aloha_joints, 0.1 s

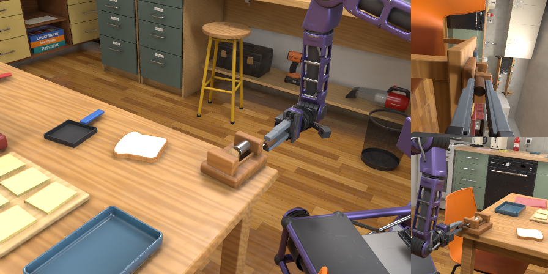R joints 55 70 -10 112 -99 -99 89, 367 -185 786, 76 65 0, 2 -2 100, 17. Torso joints 61. Camera 690 556 1258, -19 -84 -51, -98 19 5
[0.953, 1.218, -0.177, 1.951, -1.731, -1.731, 1.548, 0.21, 0.061]

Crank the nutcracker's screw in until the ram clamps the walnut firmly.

[0.977, 1.183, -0.154, 1.977, -1.751, -1.709, 1.996, 0.00, 0.062]
